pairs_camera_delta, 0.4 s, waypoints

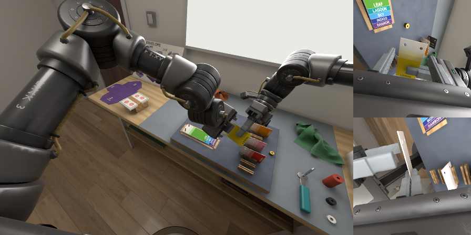R 239 61 504, -53 82 21, 58 17 80, 1. L 191 34 513, 55 24 80, 58 -80 -16, 71. Base. Camera 1351, 0 -72 -69

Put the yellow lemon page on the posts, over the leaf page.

R: position x=-4 y=-6 z=+5 rotation rx=-2.4 ry=-0.6 rz=+2.7 grip=-1 | L: position x=+8 y=+3 z=+7 rotation rx=+0.2 ry=+0.4 rz=+0.0 | base forward=+0 left=+0 turn_left=+0.0
